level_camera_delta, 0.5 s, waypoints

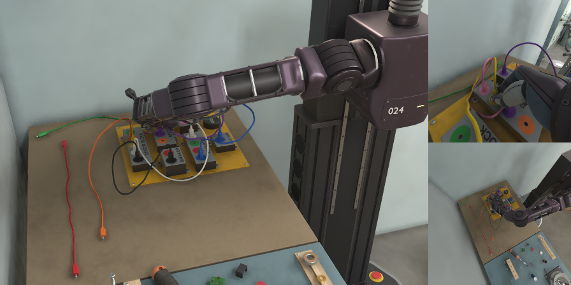R -168 788 1313, -35 79 51, 80 -3 60, 0, tips 15 31 105, 13 48 107, 6 38 52, -8 36 47, -18 35 43. Base. Camera 829, -1 55 84, 100 1 0

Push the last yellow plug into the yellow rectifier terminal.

R498505499499503500500t502536480i508462476m500500500r500500500l500500500 B500500500
